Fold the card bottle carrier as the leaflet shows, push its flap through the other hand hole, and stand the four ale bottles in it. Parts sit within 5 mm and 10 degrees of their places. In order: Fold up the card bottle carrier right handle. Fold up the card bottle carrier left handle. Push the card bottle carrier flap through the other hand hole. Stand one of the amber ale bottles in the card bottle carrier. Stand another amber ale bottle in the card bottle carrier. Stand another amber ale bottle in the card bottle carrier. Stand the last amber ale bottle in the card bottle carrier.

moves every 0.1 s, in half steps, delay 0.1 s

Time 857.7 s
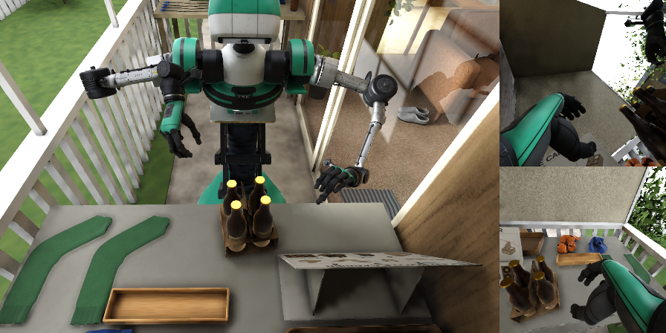C548 R463645398546586480460500408044t515517624i524576625m506576625r490540566l478539560e375633460 L555662371432517428520598504057t515490624i521417626m504417625r487417622l472415609e622642472

hold
hold
hold
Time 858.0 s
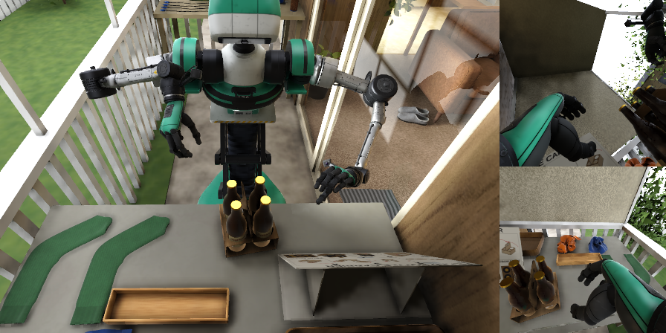C548 R463645398546586480460500408044t515517624i524576625m506576625r490540566l478539560e375633460 L555662371432517428520598504057t515490624i521417626m504417625r487417622l472415609e622642472

done
